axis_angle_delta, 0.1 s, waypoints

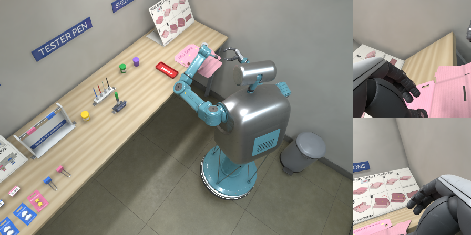R 661 -182 866, 49 83 -28, 82 -32 48, 48, tips 15 15 125, 21 78 126, 4 78 126. L 683 6 919, 25 -13 -96, -85 44 -28, 22, tips 15 -28 124, 21 -65 125, 4 -66 125. Base. Camera -428 788 2143, 47 -26 -84, -41 -91 5

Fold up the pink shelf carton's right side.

right position: 0.0 0.1 0.1; rotation: 0.37 -0.82 0.43 0.1; thumb: 0.0 0.0 0.0; index: 0.0 -0.1 0.0; middle: 0.0 0.0 0.0
left position: -0.1 0.0 0.1; rotation: -0.40 -0.87 -0.28 0.1; gripper: 2.2; thumb: 0.0 -0.1 0.0; index: 0.0 0.0 0.0; middle: 0.0 0.1 0.0
base: 1.5 0.9 -1.3
